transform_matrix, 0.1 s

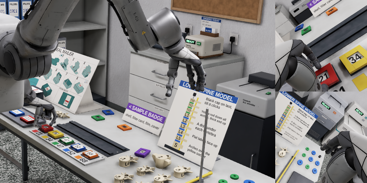R 486 -426 401, 0 0 -100, 100 0 0, 104, tips 9 -10 133, 25 112 135, 7 113 135, -11 113 131. L 452 358 27, 0 -9 -100, -100 -1 0, 24, tips 15 -22 122, 17 -76 124, 7 -48 68, -11 -46 60. Base. Camera -470 -1332 782, 62 73 -29, 77 -64 5
right matrix: -0.001 1.000 -0.002 0.486 1.000 0.001 0.002 -0.426 0.002 -0.002 -1.000 0.401; gripper: 0.104; thumb: 0.009 -0.010 0.133; index: 0.025 0.112 0.135; middle: 0.007 0.113 0.135; ring: -0.011 0.113 0.131
left matrix: 0.008 -1.000 -0.001 0.452 -0.995 -0.008 -0.095 0.358 0.095 0.002 -0.995 0.027; gripper: 0.024; thumb: 0.015 -0.022 0.122; index: 0.017 -0.076 0.124; middle: 0.007 -0.048 0.068; ring: -0.011 -0.046 0.060
base: 0.000 0.000 0.000

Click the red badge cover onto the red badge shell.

right matrix: -0.001 1.000 -0.002 0.486 1.000 0.001 0.003 -0.426 0.003 -0.002 -1.000 0.401
left matrix: 0.006 -1.000 0.019 0.452 -0.995 -0.008 -0.096 0.357 0.096 -0.018 -0.995 0.025; gripper: 0.009; thumb: 0.016 -0.036 0.119; index: 0.019 -0.063 0.120; middle: 0.007 -0.049 0.068; ring: -0.011 -0.046 0.061
